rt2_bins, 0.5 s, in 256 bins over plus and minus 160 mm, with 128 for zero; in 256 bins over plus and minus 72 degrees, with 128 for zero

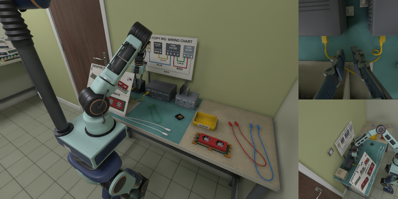R 545 147 954, -2 12 -99, 23 -97 -12, 18. Base. Camera -301 -499 1527, 70 45 -56, 53 -85 -2

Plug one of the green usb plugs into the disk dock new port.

0 116 23 117 150 129 168 222 128 128 128
